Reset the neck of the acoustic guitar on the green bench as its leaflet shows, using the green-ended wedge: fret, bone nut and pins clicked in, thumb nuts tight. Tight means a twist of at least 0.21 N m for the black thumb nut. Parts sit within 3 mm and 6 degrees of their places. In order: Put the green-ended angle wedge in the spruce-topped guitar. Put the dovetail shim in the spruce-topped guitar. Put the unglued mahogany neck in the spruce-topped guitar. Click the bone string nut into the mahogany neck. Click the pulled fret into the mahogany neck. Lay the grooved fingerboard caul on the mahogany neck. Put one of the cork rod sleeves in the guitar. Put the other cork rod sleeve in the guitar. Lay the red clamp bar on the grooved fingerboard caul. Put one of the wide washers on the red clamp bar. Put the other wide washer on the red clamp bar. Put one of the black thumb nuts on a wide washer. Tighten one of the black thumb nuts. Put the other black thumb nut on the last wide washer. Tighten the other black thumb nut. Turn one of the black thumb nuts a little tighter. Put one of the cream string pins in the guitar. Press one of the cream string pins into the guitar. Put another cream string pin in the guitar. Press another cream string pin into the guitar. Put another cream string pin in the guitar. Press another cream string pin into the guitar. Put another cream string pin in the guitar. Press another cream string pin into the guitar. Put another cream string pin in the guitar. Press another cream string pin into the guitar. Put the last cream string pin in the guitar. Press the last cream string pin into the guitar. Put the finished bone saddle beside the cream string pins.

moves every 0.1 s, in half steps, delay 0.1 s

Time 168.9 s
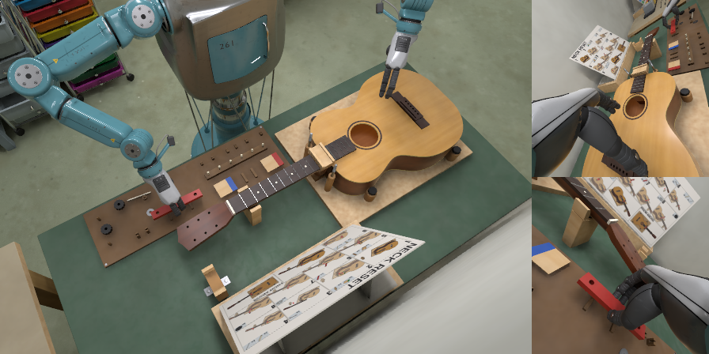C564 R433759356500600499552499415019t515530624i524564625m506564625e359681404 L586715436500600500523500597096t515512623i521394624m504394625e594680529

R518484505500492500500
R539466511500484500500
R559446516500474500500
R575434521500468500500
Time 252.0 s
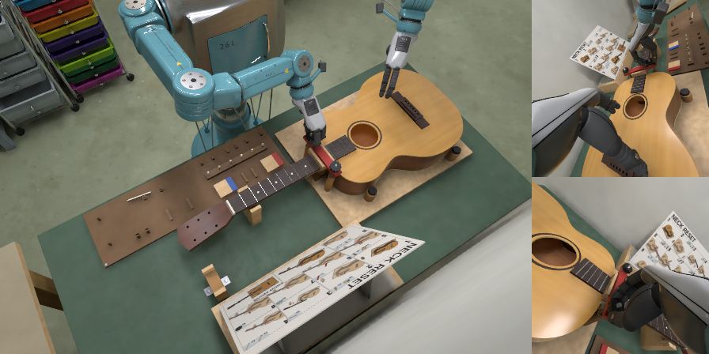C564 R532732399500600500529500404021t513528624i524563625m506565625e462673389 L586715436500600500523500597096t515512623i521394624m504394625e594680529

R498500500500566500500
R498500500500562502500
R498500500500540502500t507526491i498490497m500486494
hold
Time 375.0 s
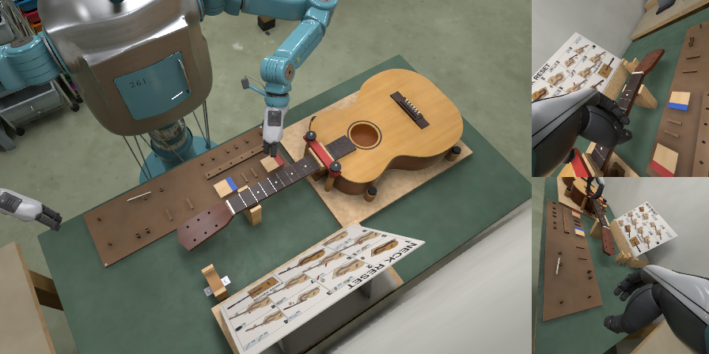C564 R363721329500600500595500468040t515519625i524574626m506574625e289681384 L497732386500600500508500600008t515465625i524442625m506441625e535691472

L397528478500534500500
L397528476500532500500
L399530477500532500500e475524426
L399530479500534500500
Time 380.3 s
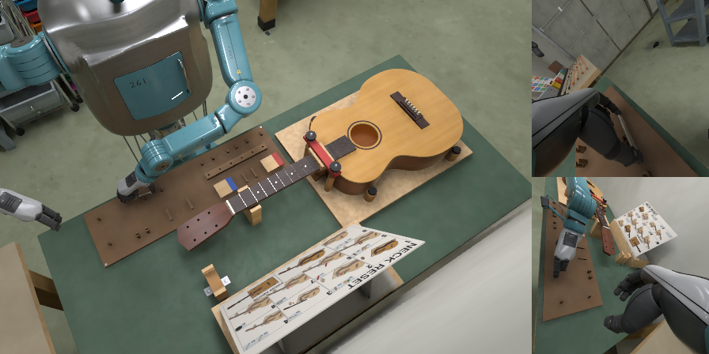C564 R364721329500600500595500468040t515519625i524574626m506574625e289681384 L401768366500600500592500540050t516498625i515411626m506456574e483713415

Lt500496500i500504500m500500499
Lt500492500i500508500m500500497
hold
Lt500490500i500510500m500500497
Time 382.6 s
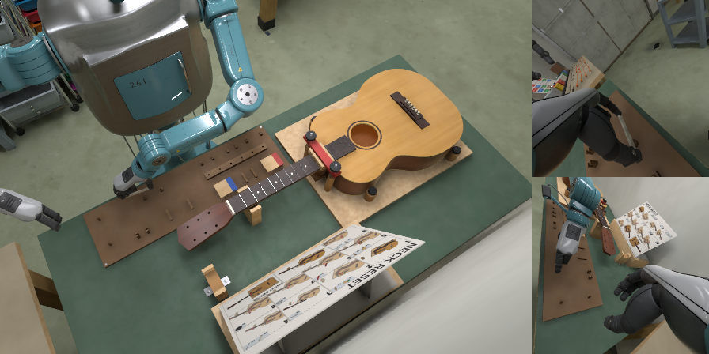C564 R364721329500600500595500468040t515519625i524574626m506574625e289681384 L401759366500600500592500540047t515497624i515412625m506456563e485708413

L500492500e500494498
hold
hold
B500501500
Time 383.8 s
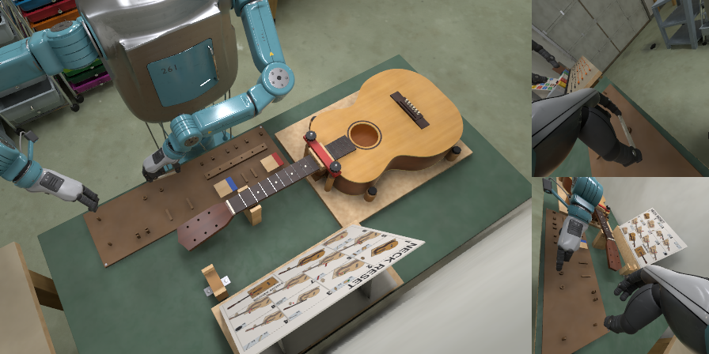C564 R390721345500600500595500468040t515519625i524574626m506574625e316681400 L428757382500600500592500539047t515497624i515412625m506456563e511707428

B500564499
B500561499
B500555499
B501548500
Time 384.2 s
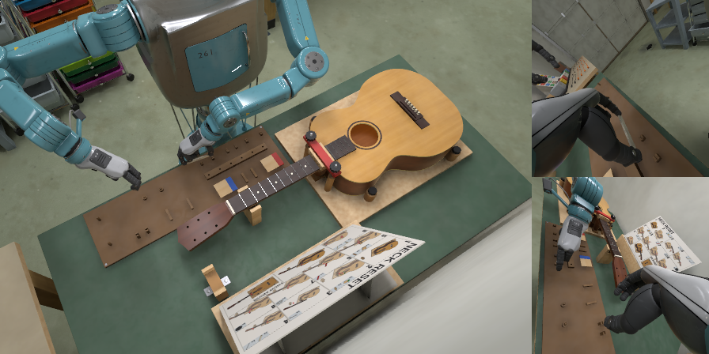C564 R413721359500600499595500467040t515519625i524574626m506574625e339681415 L451757397500600500592500539047t515497624i515412625m506456563e534707442

B501539500
B500528500
B500515500
hold
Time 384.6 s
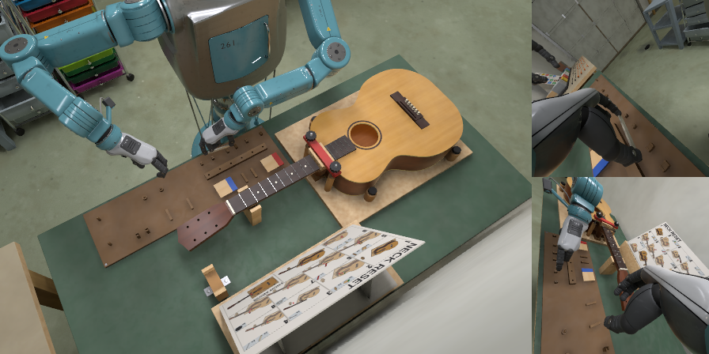C564 R424721366500600499595500467040t515519625i524574626m506574625e349681420 L462757403500600500592501539047t515497624i515412625m506456563e545707448

hold
Lt501490500i500510500m500499500
hold
hold
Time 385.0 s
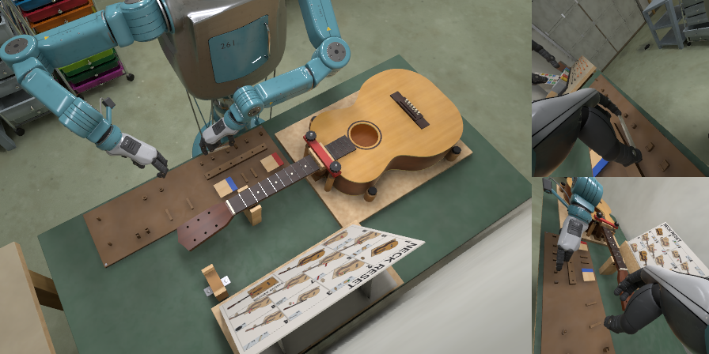C564 R424721366500600500595500468040t515519625i524574626m506574625e350681421 L462757403500600500592500539048t515497624i515412625m506455563e545707448

hold
hold
L524492504500492500500
L549484510500484500500
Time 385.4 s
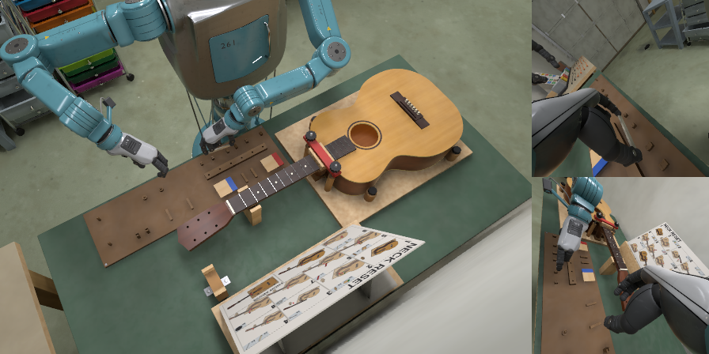C564 R424721366500600500595500467040t515519625i524574626m506574625e350681421 L462757403500600500592500540048t516497624i515412625m506455563e545707448

L577476516500474500500
L595470519500468500500
L605466520500466500500
L607466520502464500500
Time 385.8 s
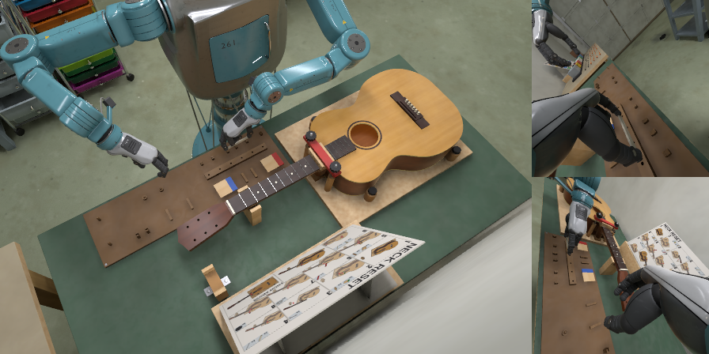C564 R424721366500600500595500468040t515519625i524574626m506574625e350681421 L482750407500600499580501560048t516497624i515412625m506455563e564705458

L607466520502464498500
L607466520502464498500
L607466520500464498500e565474565
L607468520500464500500e561470569
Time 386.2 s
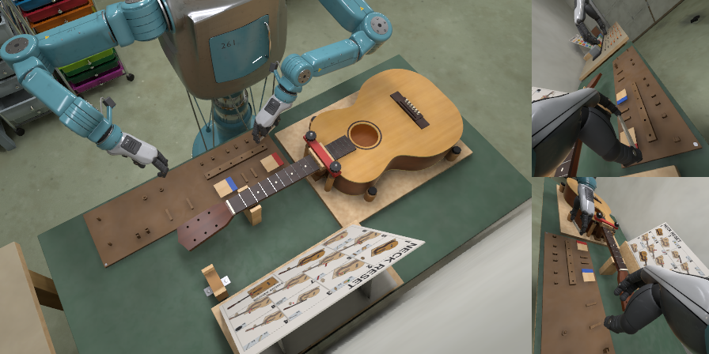C564 R424721366500600500595500468040t515519625i524574626m506574625e350681421 L505743411500600500561500579048t516497624i515412625m506455563e580702471

L605468518500466500500
L607470520502464500500
L609478520502464498500
L611488520502464498500
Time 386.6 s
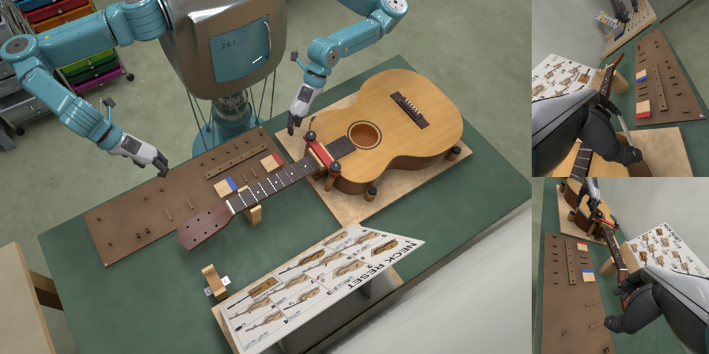C564 R424721366500600500595500468040t515519625i524574626m506574625e350681421 L525737414500600500541500591048t516497624i515412625m506455563e588697483

L611494520502462500500
L611494520500462500500
L611494522500462498500
L613494522500462498500
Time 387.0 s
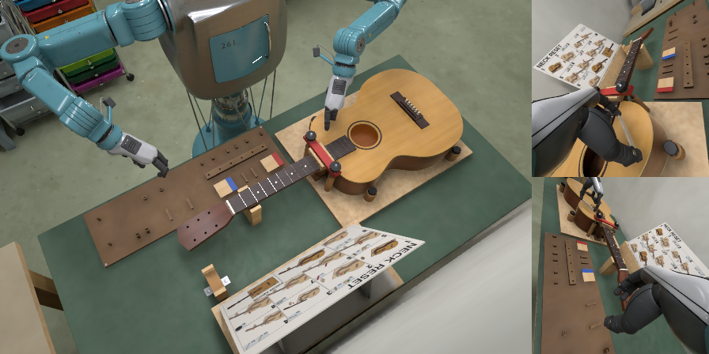C564 R424721366500600500595500468040t515519625i524574626m506574625e350681421 L552736419500600500511500599048t516497624i515412625m506455563e595693504

L613494520500462498500e510474561
L611494520502464500500t499491500i501510500
L611492520502464500500
L613494520500462498500
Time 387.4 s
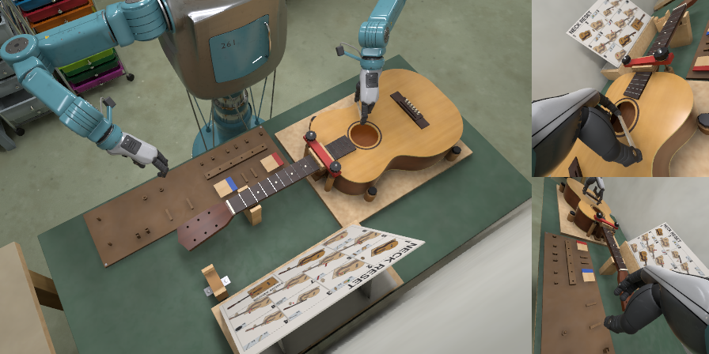C564 R424721366500600500595500467040t515519625i524574626m506574625e350681421 L576734423500600501484499599048t515497624i515413625m506455563e597688516

L613494520500462498500
L611494522500462498500
L607494520500464500500
L601496517500466500500
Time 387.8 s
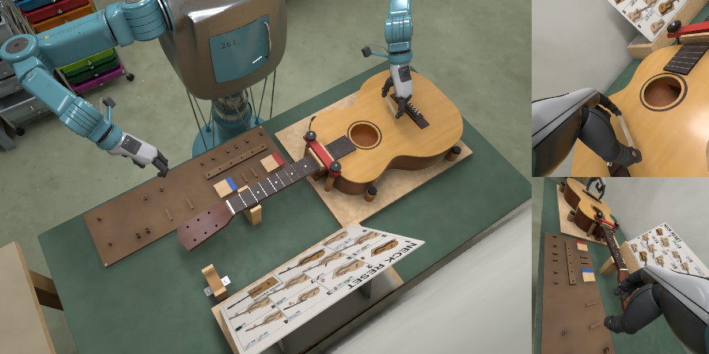C564 R424721366500600500595500467040t515519625i524574626m506574625e350681421 L600733427500600501458499591048t515497624i515413625m506455563e597686522

L573510513500474498500
L543522509500486498500
L518520503500494498500
Lt501490501
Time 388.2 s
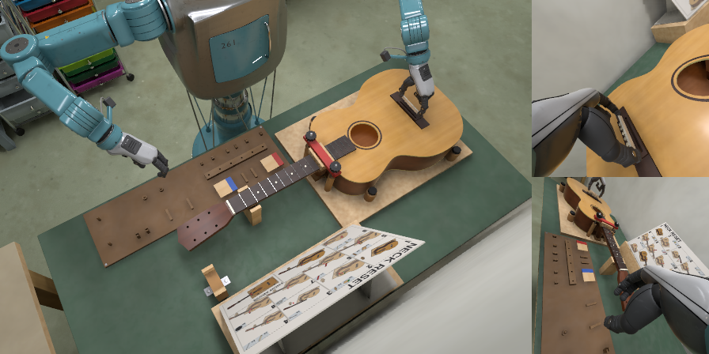C564 R424721366500600500595500467040t515519625i524574626m506574625e350681421 L611736429500600501446499584048t515497624i515413625m506455563e596687523

hold
hold
hold
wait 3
L498502498498500498500
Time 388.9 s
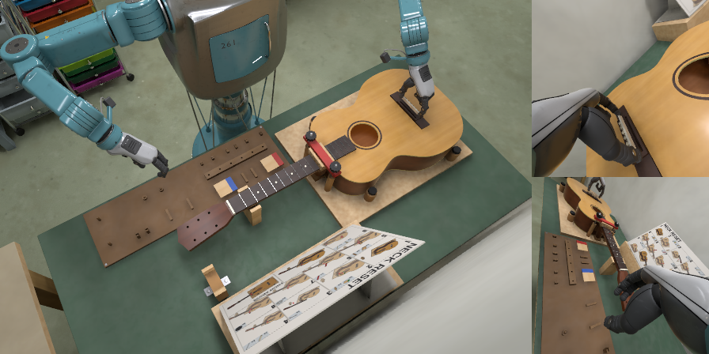C564 R424721366500600500595500467040t515519625i524574626m506574625e350681421 L611736429501600501446499584048t515497625i515413625m506455563e596687523

L498504496
L498506496496502498500
L498506496496502498500
L498508498
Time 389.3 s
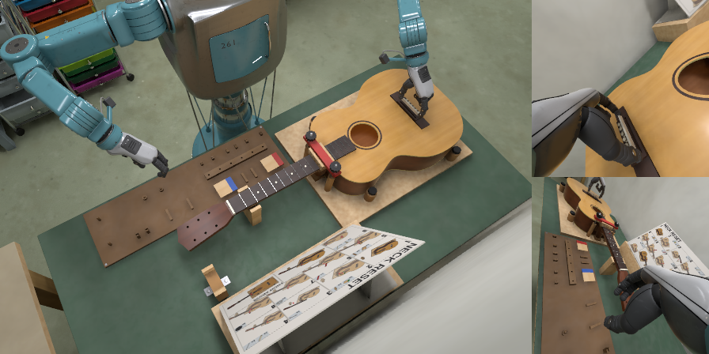C564 R424721366500600500595500468040t515519625i524574626m506574625e350681421 L610737428502600499447502585048t515497625i515413625m506455563e596687523

L498508500
hold
hold
hold
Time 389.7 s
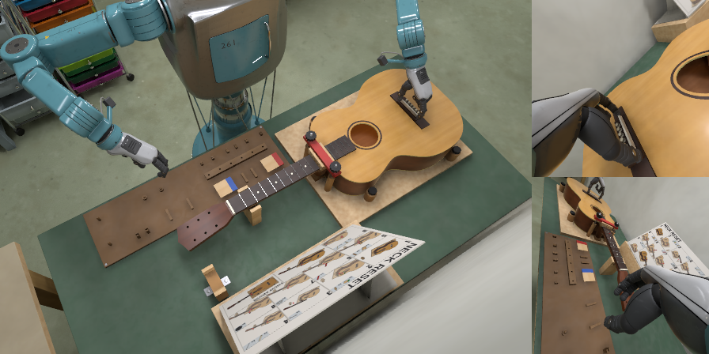C564 R424721366500600500595500467040t515519625i524574626m506574625e350681421 L610738428503600499447503585048t515497625i515413625m506455563e596687523

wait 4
L500500500498500496500
L500502498
L500504498
L500506500
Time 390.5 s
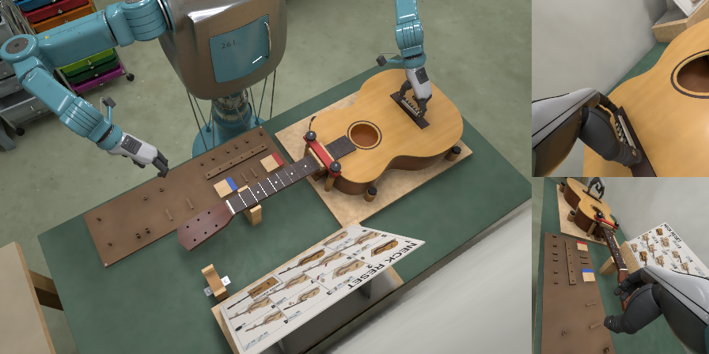C564 R424721366500600500595500467040t515519625i524574626m506574625e350681421 L610738428505600498447504585048t515497625i515413625m506455563e596688523

L500506502
L498504504
L498504504502500500500
L500502500
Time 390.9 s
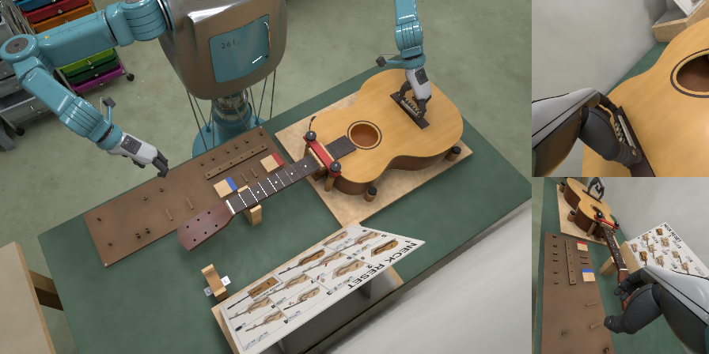C564 R424721366500600500595500467040t515519625i524574626m506574625e350681421 L610739428504600498447504585048t515497625i515413625m506455563e596688523

L502502498504500502500
L502502498504500502500
hold
L500504500502500500500
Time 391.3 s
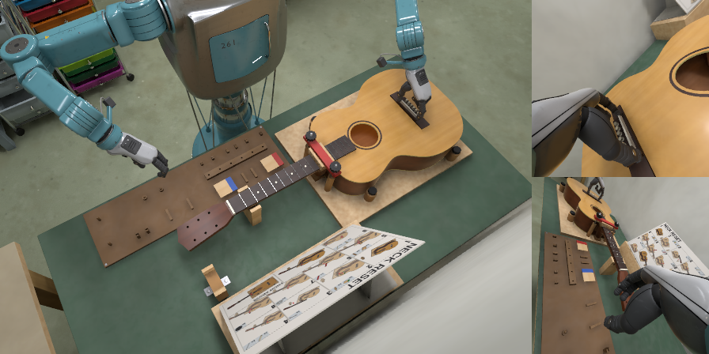C564 R424721366500600500595500467040t515519625i524574626m506574625e350681421 L610739428503600501447501585048t515497625i515413625m506455563e596688522

hold
hold
hold
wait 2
L500500500t501495500i500505500
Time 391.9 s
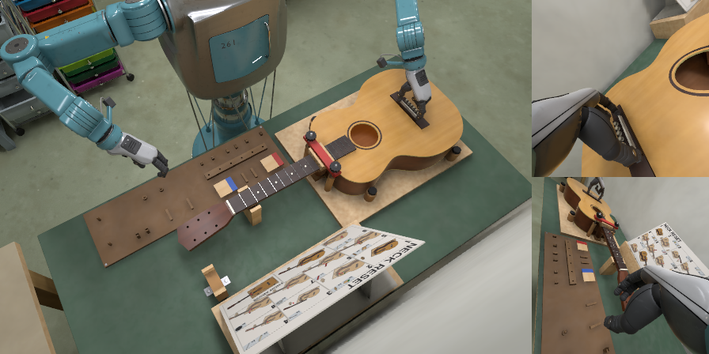C564 R424721366500600500595500467040t515519625i524574626m506574625e350681421 L610739428503600502447500585048t515497625i515413625m506455563e596688522

Lt500499500i500500501
Lt500501500i500499500
Lt500502500i500499500
Lt500503500i500498499
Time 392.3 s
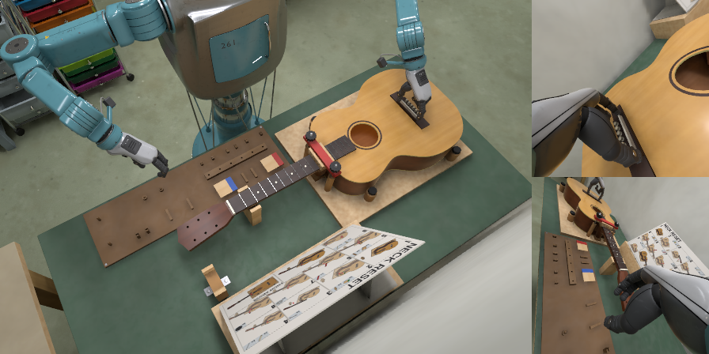C564 R424721366500600500595500467040t515519625i524574626m506574625e350681421 L610739428503600501447500585050t515498625i515411625m506455563e596688522

L500500500t500503500i500497500
L500492500t500509500i500488500m500501504e502490498
L500482500t500514498m500502507
L496468504t500511498i500491499m500502508
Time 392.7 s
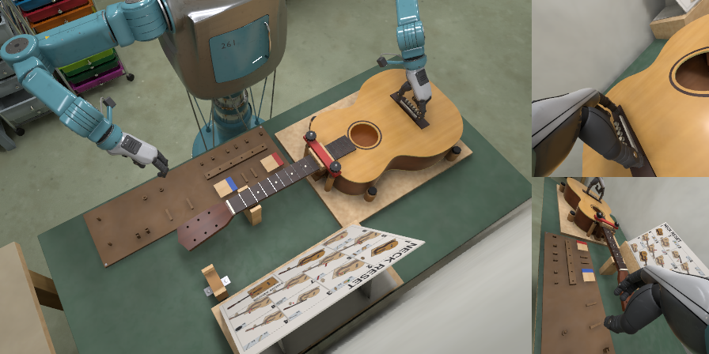C564 R424721366500600500595500468040t515519625i524574626m506574625e350681421 L610738428503600501447500585061t515505625i515402626m506456565e597687522

L489458513500502502500t500504499i500496499m500500506
L471456534500506502500t500499500m500499505
L452460553500510502500
L443462566500510502500
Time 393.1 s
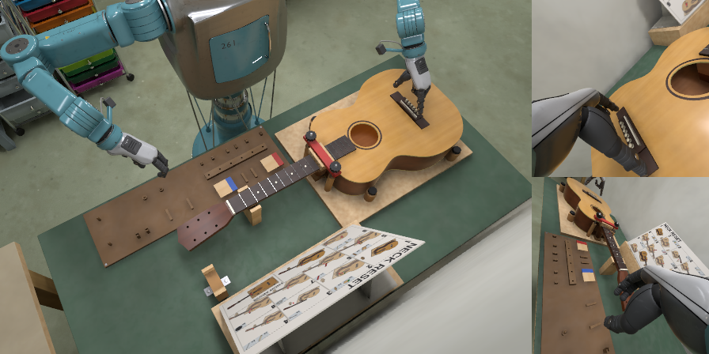C564 R424721366500600500595500468040t515519625i524574626m506574625e350681421 L604729435502600501450500587069t515510623i515396624m506456573e596683529

L439462570500512502500
L437462570500512502500
L437464568500512502500
L441464566500510502500
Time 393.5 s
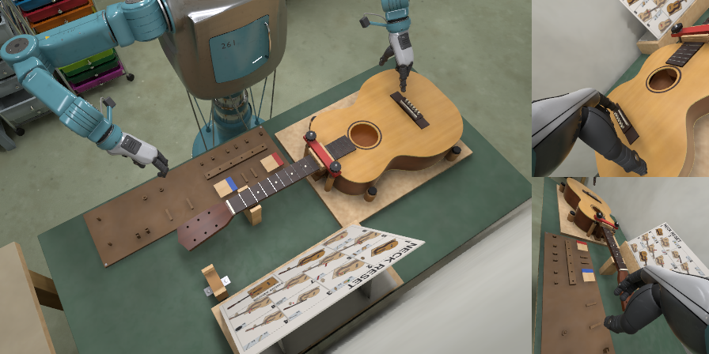C564 R424721366500600500595500467040t515519625i524574626m506574625e350681421 L591721450502600500458501591069t515510623i515396624m506456574e591676544

L445466562500510504500
L456474549500508504500
L469484534500506502500
L485492517
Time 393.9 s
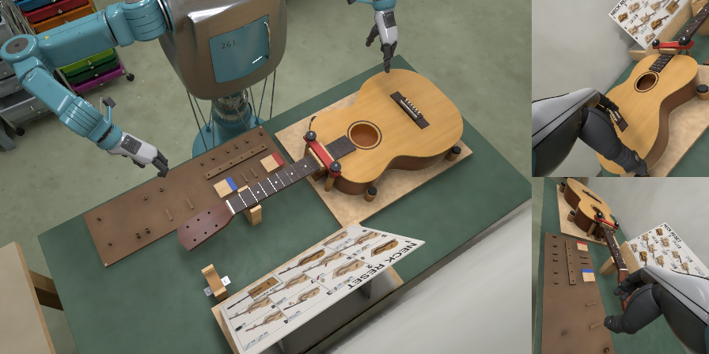C564 R424721366500600500595500467040t515519625i524574626m506574625e350681421 L582715460501600499463501593069t515510623i515396624m506456574e585671556

hold
hold
L500500500
hold
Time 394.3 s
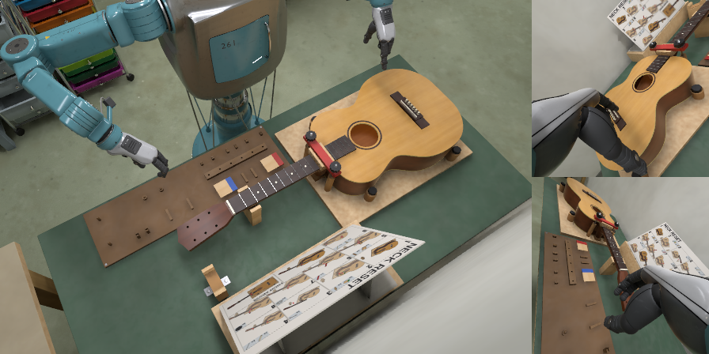C564 R424721366500600500595500467040t515519625i524574626m506574625e350681421 L581715461500600500463501593069t515510623i515396624m506456574e584670556

hold
hold
hold
hold
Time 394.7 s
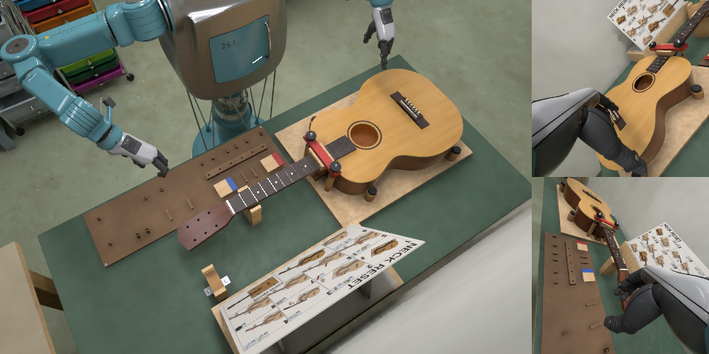C564 R424721366500600500595500467040t515519625i524574626m506574625e350681421 L581715461500600500463501593069t515510623i515396624m506456574e584670556

hold
hold
hold
hold
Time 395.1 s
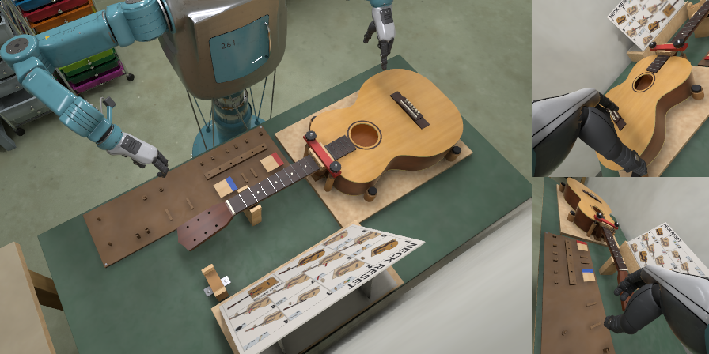C564 R424721366500600500595500467040t515519625i524574626m506574625e350681421 L581715461500600500463501593069t515510623i515396624m506456574e584670556

done
